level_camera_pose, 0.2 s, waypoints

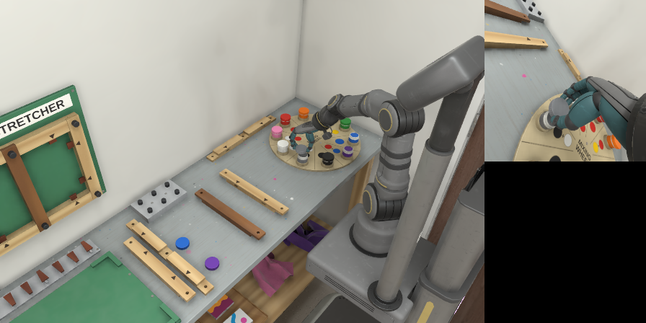R 194 944 1161, 0 100 -1, -90 0 44, 33, tips 13 16 104, 18 62 105, 3 61 105. Base. Camera 1019, -1 65 76, 100 1 0
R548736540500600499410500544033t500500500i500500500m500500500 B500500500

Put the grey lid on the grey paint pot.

R550740543500600500411500546019t501518496i499488497m501494498 B499499500
